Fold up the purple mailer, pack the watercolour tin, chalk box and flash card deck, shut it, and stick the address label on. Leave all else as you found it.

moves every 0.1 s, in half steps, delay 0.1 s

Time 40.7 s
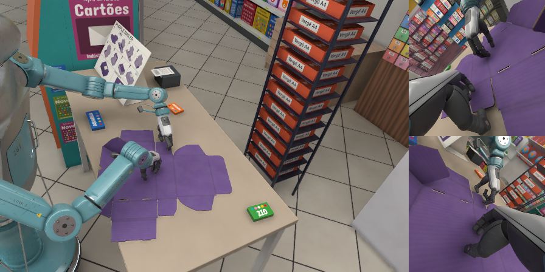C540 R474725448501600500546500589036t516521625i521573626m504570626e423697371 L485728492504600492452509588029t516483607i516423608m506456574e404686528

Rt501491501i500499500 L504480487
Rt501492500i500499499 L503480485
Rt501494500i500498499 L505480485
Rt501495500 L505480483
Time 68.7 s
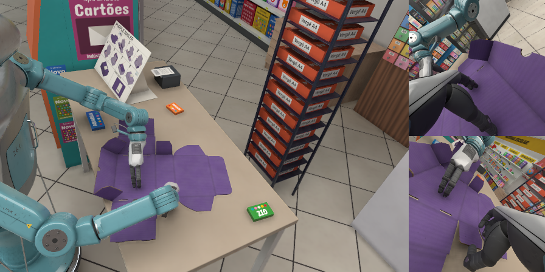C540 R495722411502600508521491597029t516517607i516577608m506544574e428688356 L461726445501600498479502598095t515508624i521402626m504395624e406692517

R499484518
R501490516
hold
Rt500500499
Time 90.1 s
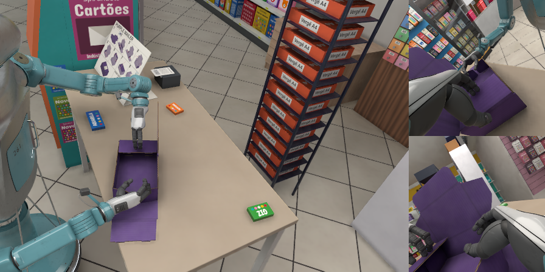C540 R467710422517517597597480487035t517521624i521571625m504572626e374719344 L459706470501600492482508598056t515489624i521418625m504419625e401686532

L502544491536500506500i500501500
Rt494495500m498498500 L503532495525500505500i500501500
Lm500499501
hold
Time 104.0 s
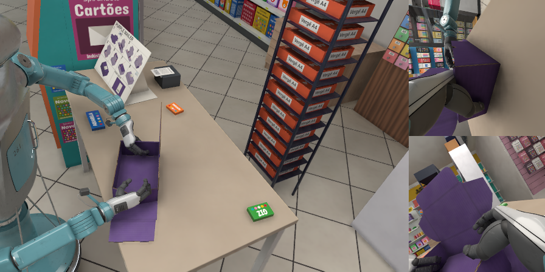C540 R467710422517518597597481487043t517517624i521575625m504575625e373720344 L465722476570571509489499599005t513462623i521443624m504443625e380693545

Li499507497
hold
Rt494495500 L502502500
Rt497503500i500497500m500499500 L502506500
Rt498510499i500494499m500497500 L502514500t503485495i500506498
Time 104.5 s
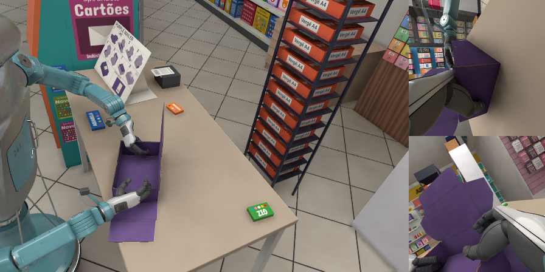C540 R467710423517518597597481487045t517516624i521575625m504576625e373720344 L465722476571570508489500599005t513462623i521443624m505443625e380693545

Rt499515497i500491498m500495499 L502520500
Rt497509498i500495499 L502528500
Rt497501500i500501500m499497500 L502534502
Rt496495501i500504501m499499500 L502542502
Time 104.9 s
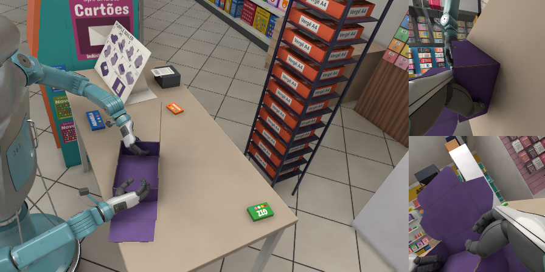C540 R466710423517517597597480487026t520530622i521567624m505574625e373720344 L465722475571570508488500599005t512463624i521444624m505443625e380694544

Rt496493501m499500500 L502544502
Rt496493501i500503501
Rt496493501m499500500
Ri500502500
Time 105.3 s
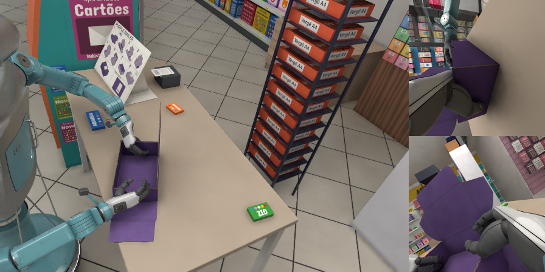C540 R466710423517517597597480487031t520527624i521572625m505574625e373719344 L465723475570571508488500599004t511463624i521444623m505444625e380694544

Rt496494501i500502500
Rm499500500
Rt496495500
hold
R500518512500504500500
R497518519500508500500
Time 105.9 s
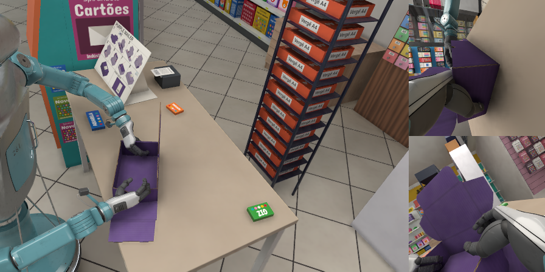C540 R466710423517517597597480487035t520524624i521574625m505575625e373719344 L465723475570571508488500599004t510463624i521444623m505444625e380694544

R498518523500510502500t495496500i500499500m500499500
R497514519500508502500
R499490514492506512500t493495500e482514554
R501466506484506521500t493495500m499498501e502510553
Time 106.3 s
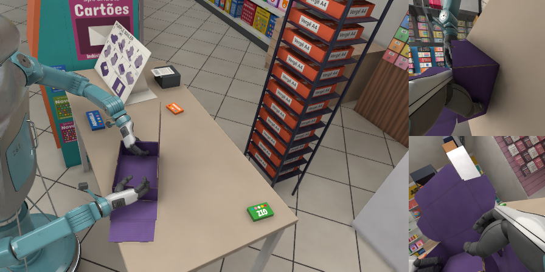C540 R465710426522519596597481482036t519523624i521573625m505575625e369723354 L465723475570571508488500599004t510463624i521444623m505444625e380694544

R508454488478504522500e532500518
R511462471473498519500t500499500m500499500e555490479
R513474459468490514500t502501500
R512484455467486508500 L503538504
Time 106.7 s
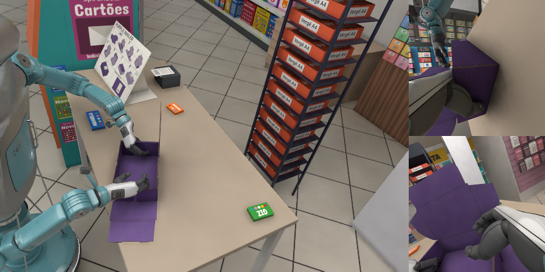C540 R465702422518538591598493483039t514519624i521573625m504573625e374723358 L465723475570571508488500599004t510463624i521444623m505444624e380694544

R511490451467484506500m500501500 L503530504
R511490449467482506500 L503522504501502496500
R511490449467482506500 L503516504495502495500
R510490447469480506500 L503510506487502494500
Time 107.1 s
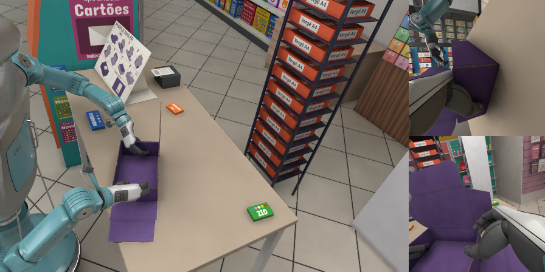C540 R467700412505560580600495497039t515520624i521573625m504573625e387716344 L465723475570571508488500599005t511463624i521444624m505444625e380694544

R509492439470478504500 L501510508477502494500
R509496427473476499500 L502512510472500493500
R508502415478472492500 L501512508481500495500t505486495i499505498
R507506407484468489500
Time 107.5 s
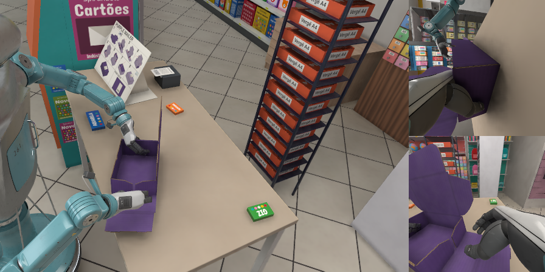C540 R468699397493575566599497514039t515520624i521573625m504574625e395706331 L465722476572570497488516598005t512463624i521443624m505443625e376693547

R508510403488466488500e486468456
R506512403490466488500e488476468 L502512502499500496500
R503522410493466487500
R501538420499468486500
